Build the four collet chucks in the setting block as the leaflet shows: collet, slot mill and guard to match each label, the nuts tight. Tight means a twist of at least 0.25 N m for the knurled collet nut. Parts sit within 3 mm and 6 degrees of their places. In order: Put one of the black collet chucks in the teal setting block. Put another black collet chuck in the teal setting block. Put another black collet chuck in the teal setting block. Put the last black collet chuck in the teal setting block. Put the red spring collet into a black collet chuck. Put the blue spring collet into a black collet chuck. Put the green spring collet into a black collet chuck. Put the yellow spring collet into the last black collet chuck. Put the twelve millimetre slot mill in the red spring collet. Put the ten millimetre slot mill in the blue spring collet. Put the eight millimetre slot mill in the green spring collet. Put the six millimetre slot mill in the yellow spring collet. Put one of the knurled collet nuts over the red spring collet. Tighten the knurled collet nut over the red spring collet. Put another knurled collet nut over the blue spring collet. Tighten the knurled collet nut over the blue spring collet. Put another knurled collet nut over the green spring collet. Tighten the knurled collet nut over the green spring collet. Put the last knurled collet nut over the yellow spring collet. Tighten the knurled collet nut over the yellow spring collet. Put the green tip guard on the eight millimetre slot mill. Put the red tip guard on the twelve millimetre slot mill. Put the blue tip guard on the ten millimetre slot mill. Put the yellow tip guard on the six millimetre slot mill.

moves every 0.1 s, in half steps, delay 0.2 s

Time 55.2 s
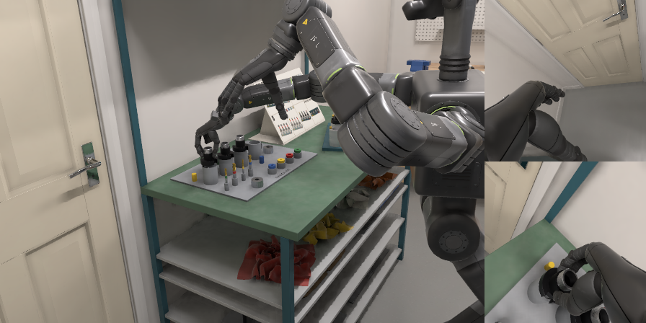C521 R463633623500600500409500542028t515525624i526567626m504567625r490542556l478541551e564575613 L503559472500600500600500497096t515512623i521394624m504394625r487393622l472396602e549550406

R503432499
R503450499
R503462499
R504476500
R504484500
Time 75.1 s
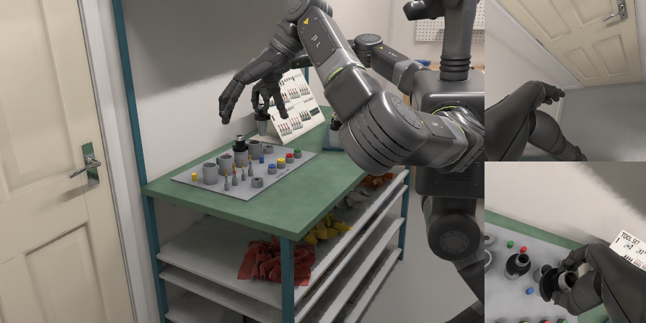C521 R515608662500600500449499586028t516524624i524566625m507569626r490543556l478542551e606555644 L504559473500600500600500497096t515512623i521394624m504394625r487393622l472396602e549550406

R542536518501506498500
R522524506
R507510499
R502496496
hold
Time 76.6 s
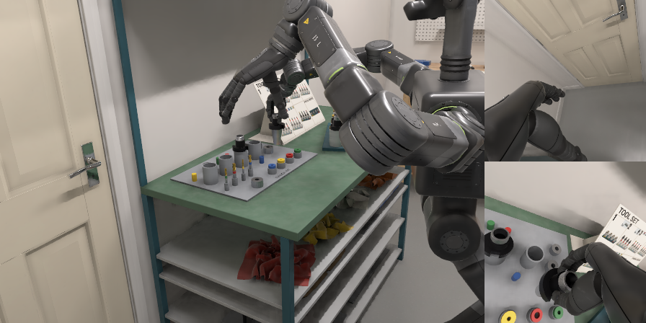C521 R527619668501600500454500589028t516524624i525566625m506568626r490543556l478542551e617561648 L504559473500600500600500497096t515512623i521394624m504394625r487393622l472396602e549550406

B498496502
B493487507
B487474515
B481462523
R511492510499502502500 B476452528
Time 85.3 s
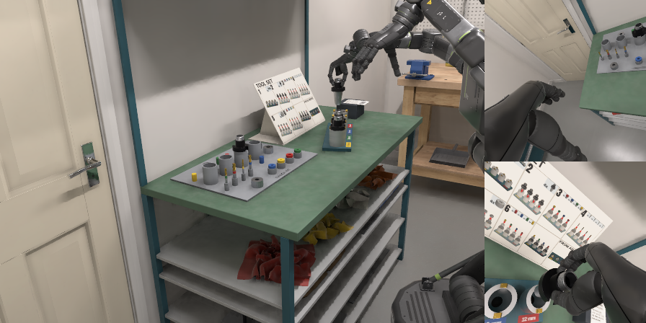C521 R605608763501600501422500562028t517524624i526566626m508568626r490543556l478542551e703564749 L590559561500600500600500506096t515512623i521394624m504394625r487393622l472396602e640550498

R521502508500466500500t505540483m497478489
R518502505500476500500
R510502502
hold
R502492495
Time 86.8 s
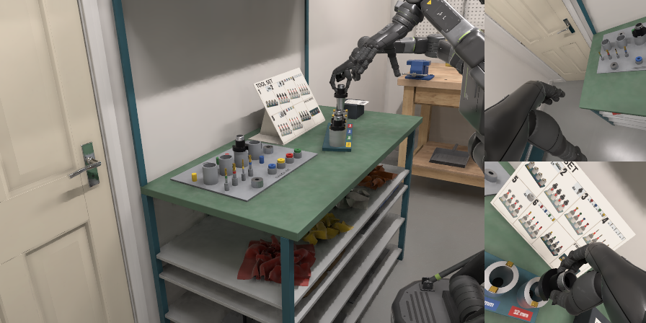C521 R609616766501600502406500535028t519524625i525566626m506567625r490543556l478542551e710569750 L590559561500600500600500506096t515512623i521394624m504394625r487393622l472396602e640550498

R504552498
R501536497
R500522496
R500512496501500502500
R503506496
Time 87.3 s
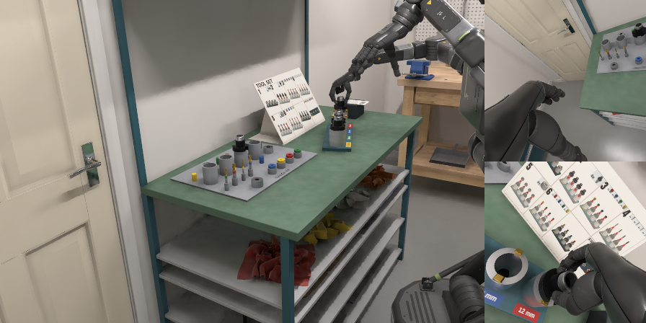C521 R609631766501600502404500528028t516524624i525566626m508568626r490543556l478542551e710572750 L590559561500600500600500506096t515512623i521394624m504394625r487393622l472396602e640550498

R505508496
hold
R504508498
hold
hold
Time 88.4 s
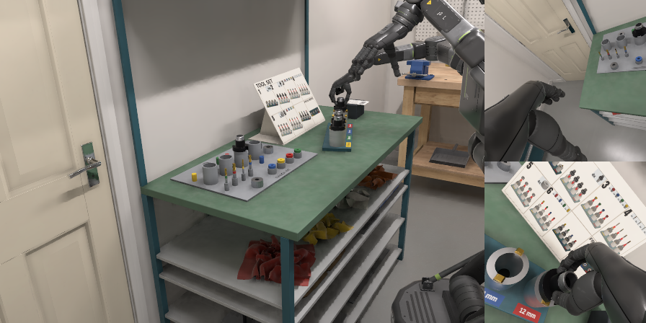C521 R609630766501600502404500528028t516524624i525566626m508568626r490543556l478542551e710572750 L590559561500600500600500506096t515512623i521394624m504394625r487393622l472396602e640550498

R502452495501502502500
R503454496
R501454497500504504500
R503454496
R503454496500504504500
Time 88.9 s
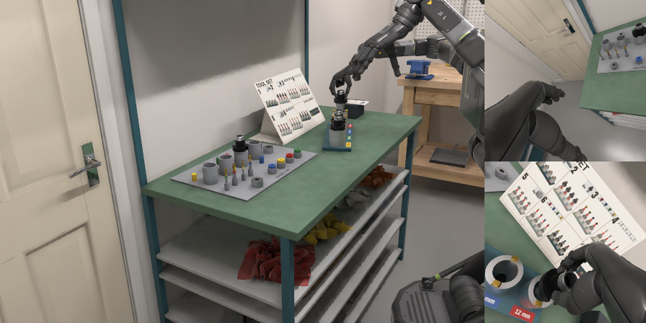C521 R609621766499600502404499529028t517524624i525566626m508568626r490543556l478542551e711570750 L590559561500600500600500506096t515512623i521394624m504394625r487393622l472396602e640550498

R503454496
R503462496501502502500
R502472495
hold
R501486497
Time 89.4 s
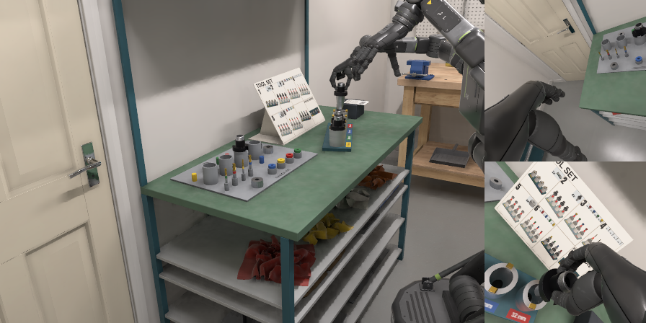C521 R609613766497600502405496531028t517524624i525566626m508568626r490543556l478542551e712569750 L590559561500600500600500506096t515512623i521394624m504394625r487393622l472396602e640550498

R501488497
hold
hold
R503498496500502500500
R501508497
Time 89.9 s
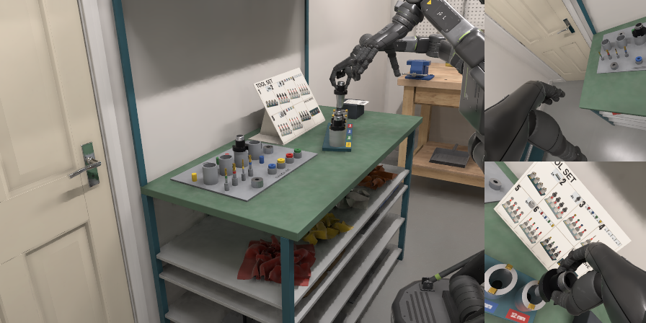C521 R609612766497600502405496531028t517524624i525566626m508568626r490543556l478542551e712569750 L590559561500600500600500506096t515512623i521394624m504394625r487393622l472396602e640550498

R501522497502504499500
R501530497502506499500
R503544496501508497500
R503556496501510497500
R503554496
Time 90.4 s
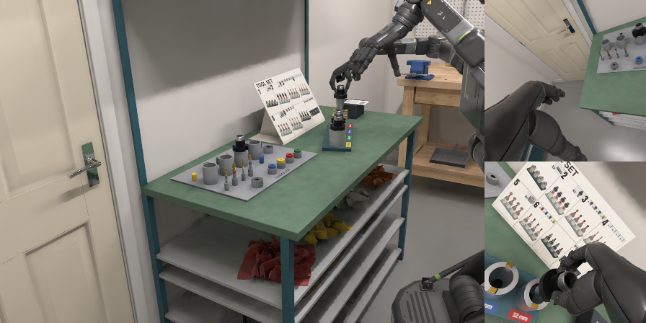C521 R609618766497600503406497535028t517524624i525566626m508568626r490543556l478542551e711570750 L590559561500600500600500506096t515512623i521394624m504394625r487393622l472396602e640550498

R501542497
R501524497
R503516496
R503510496
R503514496
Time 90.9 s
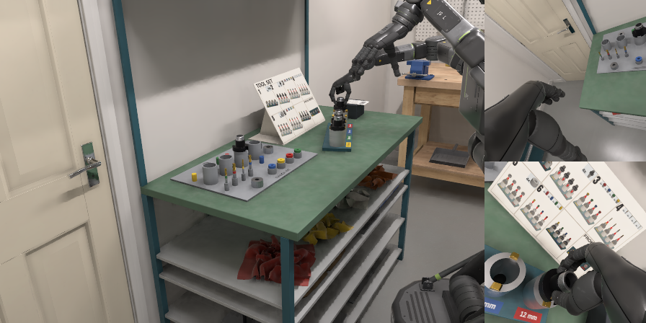C521 R609631766499600503408498538028t517524624i525565626m508568625r490543556l478542551e710572750 L590559561500600500600500506096t515512623i521394624m504394625r487393622l472396602e640550498

hold
hold
R502504499
R498478501
R501474497t505541482
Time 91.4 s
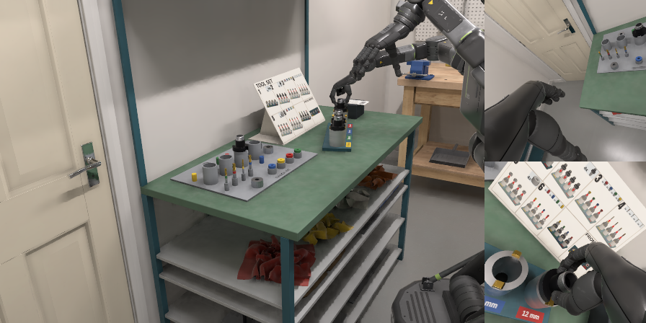C521 R609633766499600503408498538028t517524624i525565626m508568625r490543556l478542551e710572750 L590559560500600500600500506096t515512623i521394624m504394625r487393622l472396602e640550498

R502472495
hold
R505486496500498500500
R503492496
R503494496
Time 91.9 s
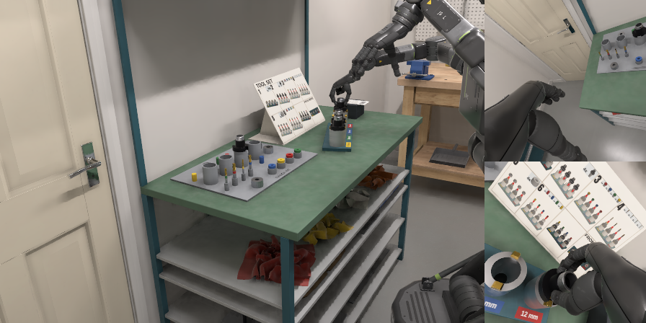C521 R609631766499600503408498538028t518524624i525566626m508568625r490543556l478542551e710572750 L590559561500600500600500506096t515512623i521394624m504394625r487393622l472396602e640550498

R500496496
R502496495
R503494496
R503492496
hold
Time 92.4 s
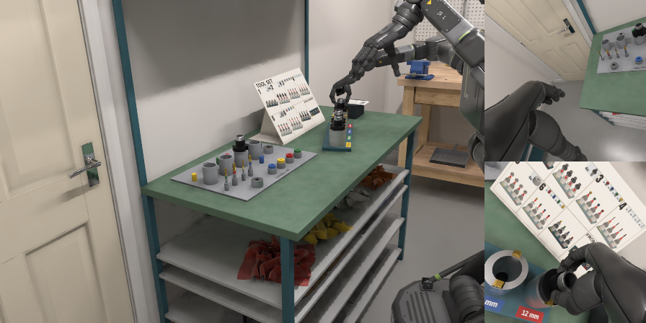C521 R609632766499600503407498537028t518524624i525566626m508568625r490543556l478542551e710572750 L590559561500600500600500506096t515512623i521394624m504394625r487393622l472396602e640550498

hold
hold
R501492497
R501494497
R500496496
Rt503540482
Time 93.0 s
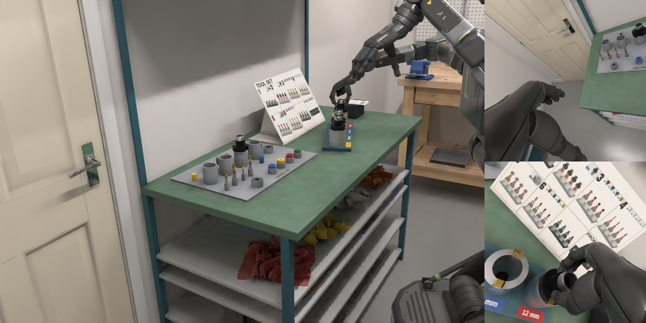C521 R609633766499600503407498537028t518524624i525566626m508568625r490543556l478542551e710572750 L590559561500600500600500506096t515512623i521394624m504394625r487393622l472396602e640550498

R503494496
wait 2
R503500496t501522494i497490497m498489496
Rt500499500i500499500m500499500
Ri500501500m500501500
Rt501499500i501501500m501501500
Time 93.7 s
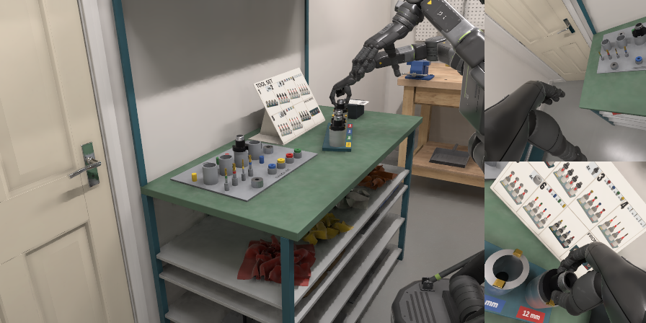C521 R609633766499600503407498537029t517523624i525566626m507568625r490543556l478542551e710572750 L590559561500600500600500506096t515512623i521394624m504394625r487393622l472396602e640550498

Rt500499500i500502500m501502500
Rt500498500i500502500m501502500
Rt499494499i499508499m500508499r500500503l501498502
Rt499490499i499512499m499513499r500499504l500499502
Rt498492500m498510500r500498507l500499504
Rt498496500i499506500m498503500l500499503
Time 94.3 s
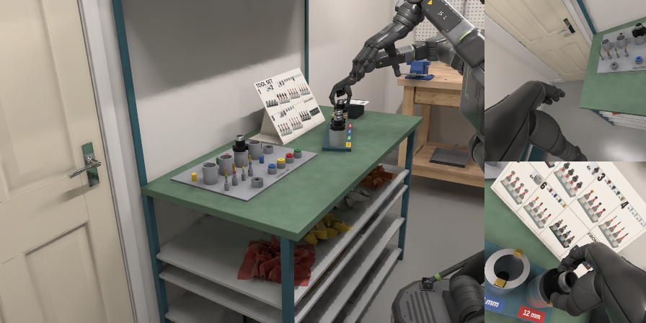C521 R609634765499600503407498537038t517519624i525571626m509574626r490543557l478542551e710572750 L590559561500600500600500506096t515512623i521394624m504394625r487393622l472396602e640550498

Rr500501503l501498504
Rr500500502l501499503
R500486500r500500502l501499504
R499468498500502500500l500500502
R487452491500506500500r500499501e492484497
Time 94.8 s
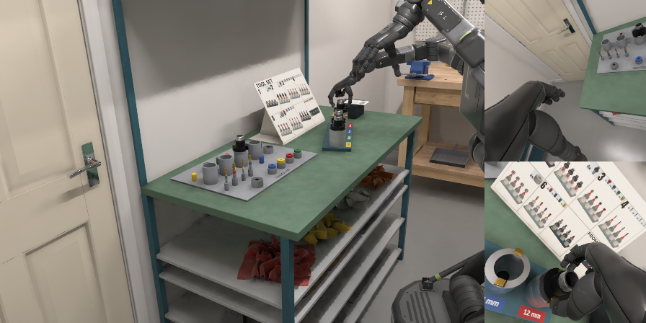C521 R609634765499600503407498537055t515512624i524581625m506582625r490541564l479539557e710572750 L590559561500600500600500506096t515512623i521394624m504394625r487393622l472396602e640550498

R466444474500512500500r500499501l500500501e465472497
R447454463502514499500
R444478460502512499500
R451496466500510500500
R467502478
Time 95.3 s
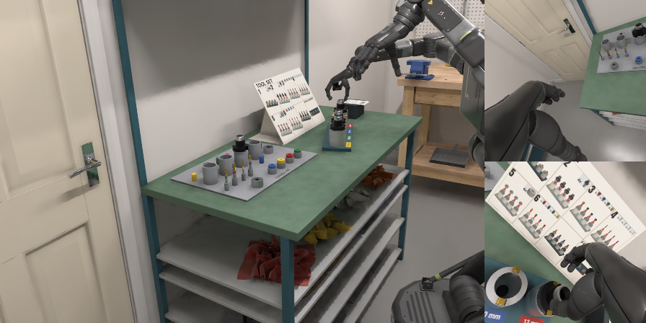C521 R604624762499600503410498543055t515512624i524582625m506582625r490540566l478539560e705568749 L590559561500600500600500506096t515512623i521394624m504394625r487393622l472396602e640550498

R483500488
hold
hold
hold
hold
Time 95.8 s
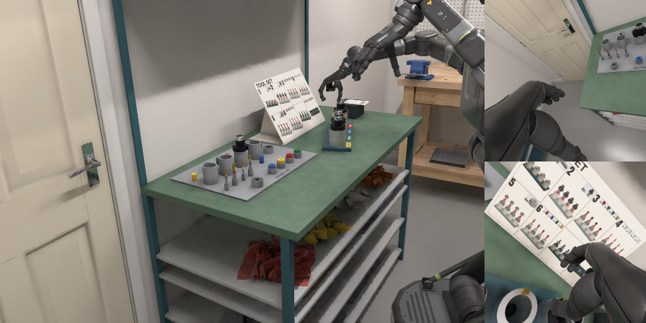C521 R596624757499600503412498547055t515512624i524582625m506582625r490540566l478539560e696565748 L590559560500600500600500506096t515512623i521394624m504394625r487393622l472396602e640550498

hold
hold
R502498499
R501498502
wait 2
R501498497
hold
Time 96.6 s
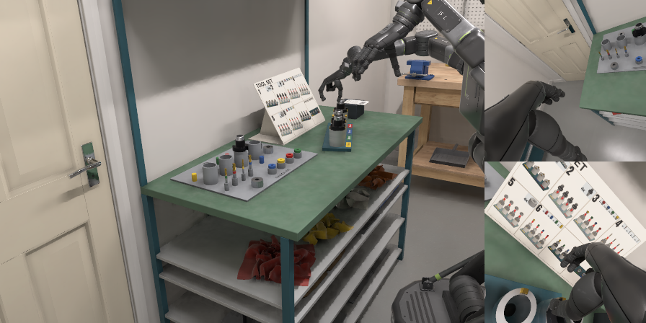C521 R596624757499600503412498547055t515512624i524582625m506582625r490540566l478539560e696566748 L590559560500600500600500506096t515512623i521394624m504394625r487393622l472396602e640550498

hold
R502498499 B503505501
B508513502
B514522503
B520531504
B525539505
B530546506
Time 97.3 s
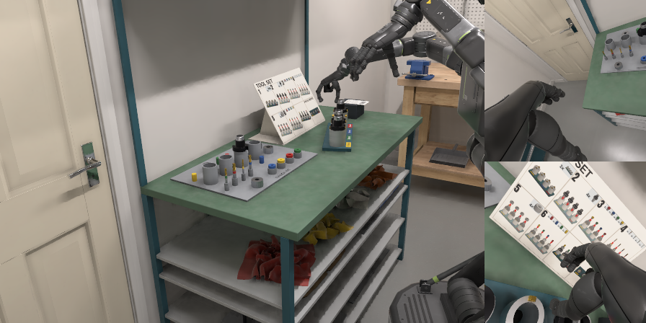C521 R589624749499600503412498547055t515512624i524582625m506582625r490540566l478539560e688566741 L585559553500600500600500507096t515512623i521394624m504394625r487393622l472396602e635550490

B532551507
B534555508
B536556508
B537557508
B536556508
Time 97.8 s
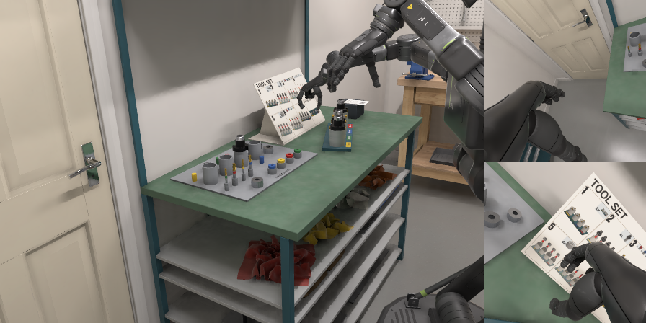C521 R565624725499600503410498544055t515512624i524582625m506582625r490540566l478539560e669566722 L565559528500600500600500509096t515512623i521394624m504394625r487393622l472396602e620550470

B534554508
B531550507
B528545506
B524537505
B519529504
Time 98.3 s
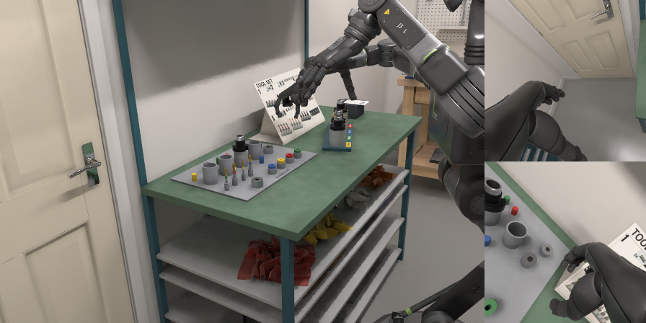C521 R537624694499600503409498542055t515512624i524582625m506582625r490540566l478539560e638566692 L543559497500600500599500512096t515512623i521394624m504394625r487393622l472396602e597550439

B513520503
B507511502
hold
hold
hold
